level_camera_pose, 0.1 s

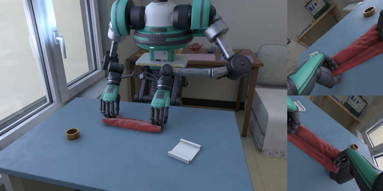R -147 463 881, 5 100 0, -30 1 -95, 26, tips 15 26 124, 21 68 125, 4 68 125, -12 68 121, -28 70 109. L 41 463 811, -2 100 2, 29 -1 96, 23, tips 15 -27 124, 21 -66 126, 4 -66 125, -12 -66 122, -28 -68 109. Base. Camera 478, -1 39 92, 100 3 0
R463616470505600500470501405026t500500500i500500500m500500500r500500500l500500500 L510616453498600502529499596023t500500500i500500500m500500500r500500500l500500500 B500500500

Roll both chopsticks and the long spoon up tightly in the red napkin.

R464617470505600500470501405026m500499501r500501500 L510617453498600502529499596023
